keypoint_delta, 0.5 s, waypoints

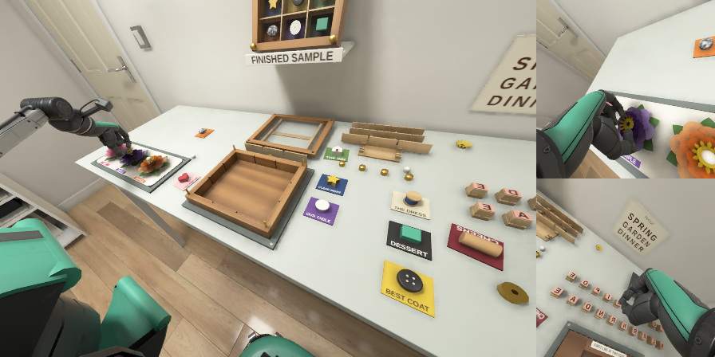R 467 193 140, 0 100 -1, 51 0 86, 0, tips 10 42 121, 18 49 124, 6 44 64, -10 42 57, -21 41 52. L -538 290 516, 4 100 0, 28 -1 -96, 14, tips 17 -25 107, 18 -65 108, 6 -44 68, -10 -41 61, -22 -40 55. Base. Head 31 30. Camera 1162, -10 69 72, 99 15 0

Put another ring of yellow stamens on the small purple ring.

R500500500t506515493i504484491m500500503r500500501l500500501 L500510500499501504501501495t500499499i500502499m500500500r500500501l500500500 B500500500
